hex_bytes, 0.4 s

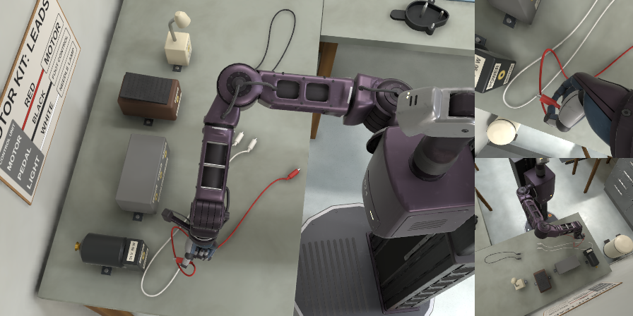R -147 1202 279, -39 60 -70, 21 80 56, 3, tips 15 26 90, 15 46 92, 5 38 53, -9 36 48, -19 35 43. Base. Camera 2079, -2 91 41, 100 3 0

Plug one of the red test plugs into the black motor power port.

83E81683B862789732FFF7FD7C48167FD8298108007FE80F8017FE80E8097F3815800800800
